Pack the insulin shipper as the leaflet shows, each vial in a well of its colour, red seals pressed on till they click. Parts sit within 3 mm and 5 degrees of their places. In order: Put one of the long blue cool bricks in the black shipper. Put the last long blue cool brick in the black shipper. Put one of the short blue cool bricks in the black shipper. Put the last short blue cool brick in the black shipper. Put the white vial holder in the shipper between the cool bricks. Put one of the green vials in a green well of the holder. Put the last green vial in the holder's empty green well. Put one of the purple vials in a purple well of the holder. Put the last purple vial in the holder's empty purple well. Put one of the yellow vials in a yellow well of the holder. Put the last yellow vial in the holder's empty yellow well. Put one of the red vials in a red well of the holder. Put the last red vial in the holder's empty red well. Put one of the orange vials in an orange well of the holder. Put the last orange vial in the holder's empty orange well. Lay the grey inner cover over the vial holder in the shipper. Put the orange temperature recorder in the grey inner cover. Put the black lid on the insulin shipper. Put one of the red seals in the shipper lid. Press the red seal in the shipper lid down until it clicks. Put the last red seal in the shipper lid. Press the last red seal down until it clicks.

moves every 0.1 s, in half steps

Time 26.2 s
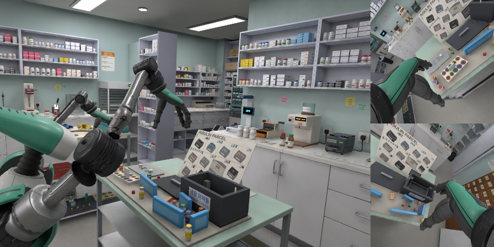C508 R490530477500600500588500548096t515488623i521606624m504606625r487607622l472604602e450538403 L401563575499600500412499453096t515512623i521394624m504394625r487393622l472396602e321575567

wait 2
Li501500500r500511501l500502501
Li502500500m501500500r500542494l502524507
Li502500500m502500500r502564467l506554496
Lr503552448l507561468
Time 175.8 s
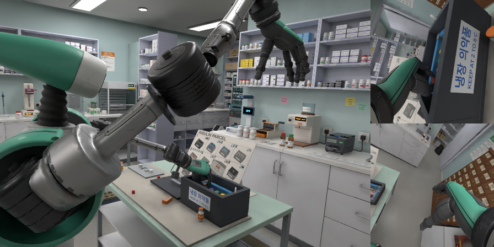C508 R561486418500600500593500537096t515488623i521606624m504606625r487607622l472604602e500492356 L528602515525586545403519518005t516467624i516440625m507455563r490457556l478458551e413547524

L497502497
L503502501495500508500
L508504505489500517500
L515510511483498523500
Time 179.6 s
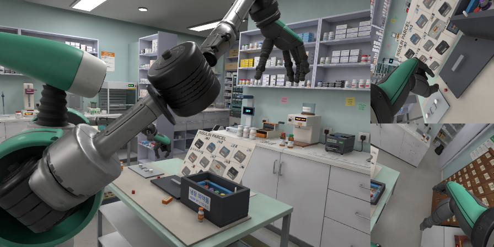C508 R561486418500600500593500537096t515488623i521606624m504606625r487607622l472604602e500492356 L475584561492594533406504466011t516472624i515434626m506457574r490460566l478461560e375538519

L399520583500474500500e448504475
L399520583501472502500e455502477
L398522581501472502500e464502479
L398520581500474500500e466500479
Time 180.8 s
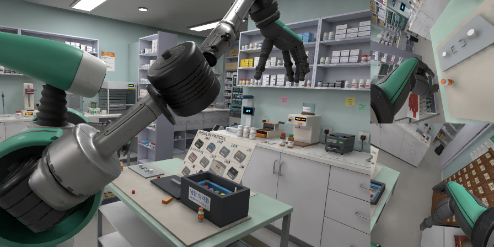C508 R561486418500600500593500537096t515488623i521606624m504606625r487607622l472604602e500492356 L415599609476594523437503423011t516472624i515434626m506457574r490460566l478461560e362539512

L493504505503498501500
hold
hold
hold
hold
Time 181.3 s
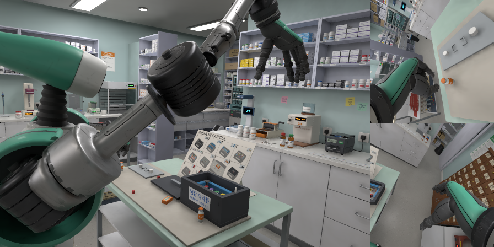C508 R561486418500600500593500537096t515488623i521606624m504606625r487607622l472604602e500492356 L415599609475594524437504422011t516472624i515434626m506457574r490460566l478461560e362539512

hold
L503500501
hold
hold
hold
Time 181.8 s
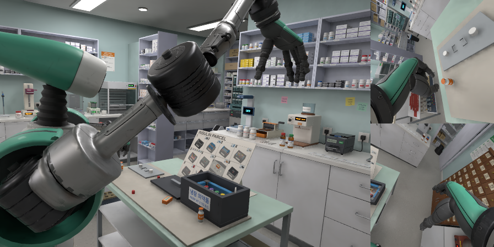C508 R561486418500600500593500537096t515488623i521606624m504606625r487607622l472604602e500492356 L415600609475594524437504422011t516472624i515434626m506457574r490460566l478461560e362539512

L499528498t499503501i499498500
L501554497
L502552499t500503500
L502534499i500499500
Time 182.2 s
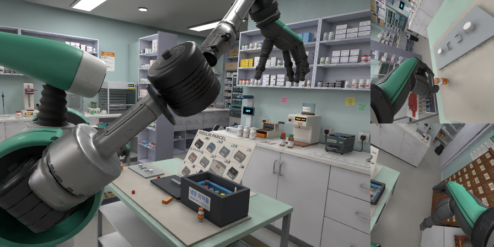C508 R561486418500600500593500537096t515488623i521606624m504606625r487607622l472604602e500492356 L415608609475594524437503422014t515474625i515432626m506457574r490460566l478461560e364539513

L499516498
hold
hold
hold
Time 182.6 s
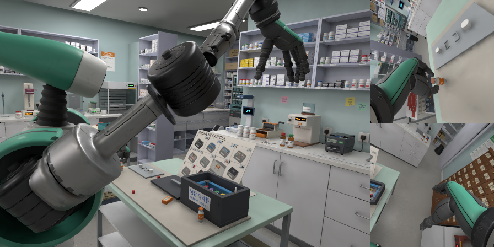C508 R561486418500600500593500537096t515488623i521606624m504606625r487607622l472604602e500492356 L415610608475594524437504422015t515475624i515432626m506457574r490460566l478461560e364539513

Lt500497500i500504500
Lt500495500i500506500
L500496500i500506500
Lt500496500i501506500
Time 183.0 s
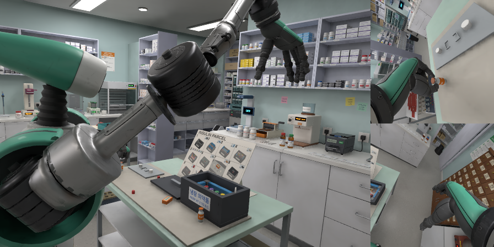C508 R561486418500600500593500537096t515488623i521606624m504606625r487607622l472604602e500492356 L415610608475594524437504422008t515471624i515438626m506457574r490460566l478461560e364539513

L500496500t500496500i501506500
Li501507500
L498496501i500504498
L498494501t500493498i501508497m500500498r500500498l501500498
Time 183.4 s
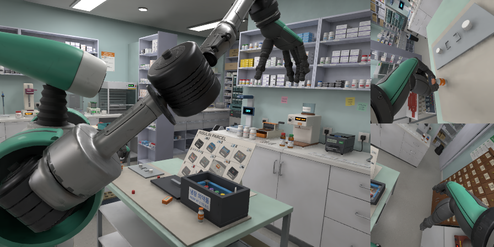C508 R561486418500600500593500537096t515488623i521606624m504606625r487607622l472604602e500492356 L415609609475594524437504422006t515470625i516441626m506457574r490460566l478461560e364539513

L500486500t501488496i502511495m500500497r500500497
L506476493m500500497l501500497
L534460470496494501500t501487496i502511496m500500497r500500497
L564450444494488502500m500500497r500500497l501500497
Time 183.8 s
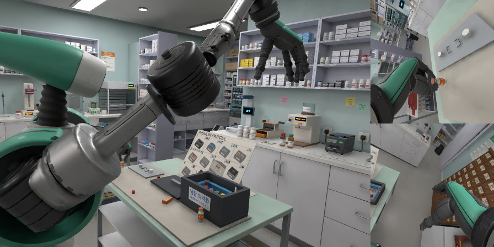C508 R561486418500600500593500537096t515488623i521606624m504606625r487607622l472604602e500492356 L420603604474594522440502420004t515469624i516442625m506457570r490460563l479461556e363539512

L585450425494486502500i501511497m500500497e506502504
L595454417495484504500m500500497r500500497l500500498e519506512
L598458416495482504500t502488497m500500497l500500498
L598464414493482503500
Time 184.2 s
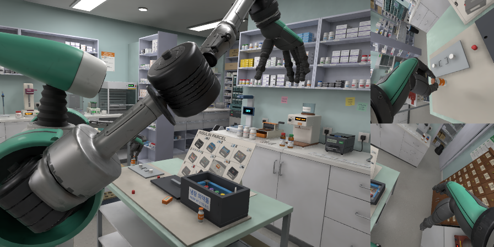C508 R561486418500600500593500537096t515488623i521606624m504606625r487607622l472604602e500492356 L440593587470594516450498414004t515469624i516441626m507456567r490460560l479461554e367539515

L600464413493482503500i502512496m500500497r500499497l500499498
L600464413493482503500
L600464413493482503500
L600464413493482503500m500499498r500499499l500499499
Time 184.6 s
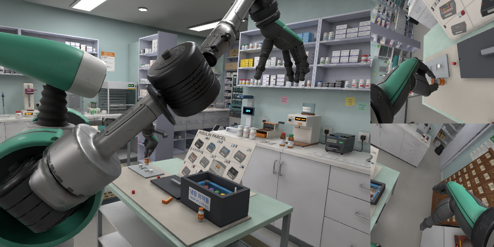C508 R561486418500600500593500537096t515488623i521606624m504606625r487607622l472604602e500492356 L461585568467594507462493408004t515469624i516441626m507456564r490459557l479460552e381539521

L599464411494484502500
L598462414494484502500e604486516
L596464414493482503500m500499499r499499499l500499499e614486506
L596462414493482503500e616486496
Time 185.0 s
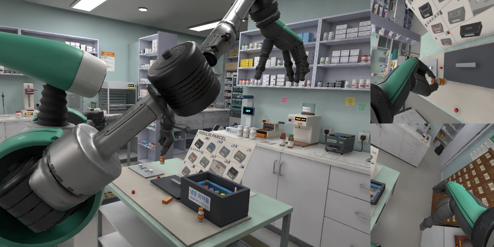C508 R561486418500600500593500537096t515488623i521606624m504606625r487607622l472604602e500492356 L482578549465594498475488404005t515469624i516441626m507455563r490458556l478458551e404537525

L597466412492482501500e615484486
L598464414494482500500
L596468414494484502500e619476463
L597472412496484501500e616454450
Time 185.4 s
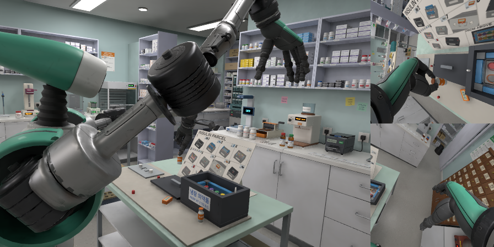C508 R561486418500600500593500537096t515488623i521606624m504606625r487607622l472604602e500492356 L504571530464593489488484402005t515469624i516441626m507455562r490458556l478458551e430533520

L599486411500484504500e611440432
L595506412505486509500e613448414
L577550428514492514500e603474410
L554586452520498518500e586514418
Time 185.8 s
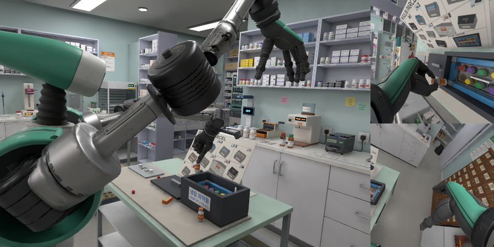C508 R561486417500600500593500537096t515488623i521606624m504606625r487607622l472604602e500492355 L522576513457590493497491400005t515469624i516441626m507455562r490458556l478458551e454523502

L528588477514500514500e552536450
L509570495e520534484
L499538503e502514499
Le501506502
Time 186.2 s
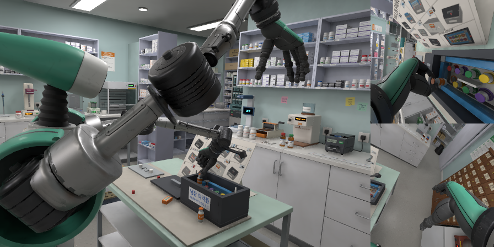C508 R561486418500600500593500537096t515488623i521606624m504606625r487607622l472604602e500492356 L524589512453588496498494400005t515469624i516441626m507455562r490458556l478458551e462529496

hold
hold
L502516499501500502500
L503532503500500504500
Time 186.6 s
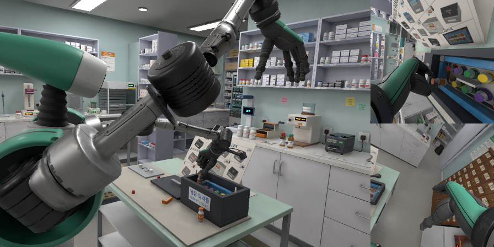C508 R561486417500600500593500537096t515488623i521606624m504606625r487607622l472604602e500492356 L524591511452588496498494400005t515469624i516441626m507455562r490458556l478458551e462530496

L503538503498502507500
L503536503498502507500
L505536502498502507500
L503534503498500505500
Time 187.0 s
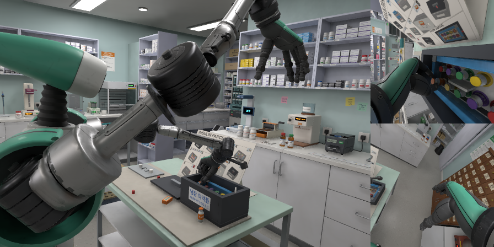C508 R561486418500600500593500537096t515488623i521606624m504606625r487607622l472604602e500492356 L525599512448585495497493400005t515469624i516441626m507455562r490458556l478458551e465536492

L503524503499500503500
L505510502
L505504502
L503502503
